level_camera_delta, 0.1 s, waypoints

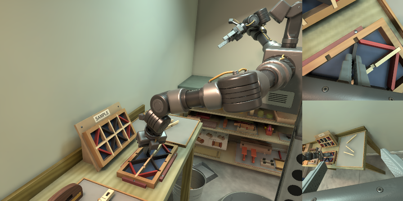R 434 58 1301, -80 58 -19, 9 42 90, 110. L -6 483 766, -17 88 43, 93 0 36, 6. Camera 509, 1 32 95, 100 -2 0

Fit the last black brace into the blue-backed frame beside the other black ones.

R498500500500500500500 L499501499498499500516
